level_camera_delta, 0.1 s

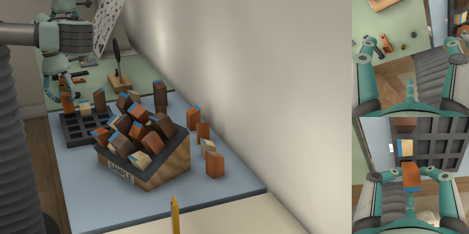R -397 586 1427, 16 98 -6, -21 -2 -98, 38, tips 0 -27 146, 24 15 146, -22 13 145. L -417 440 1667, 0 100 0, 48 0 -88, 142, tips 0 82 147, 71 -41 147, -71 -41 147. Base. Camera 681, -2 43 90, 100 5 0

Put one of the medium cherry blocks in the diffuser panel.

R500510500500500500485t500506498i494494497m503499499 L500500500500500500500 B500500500
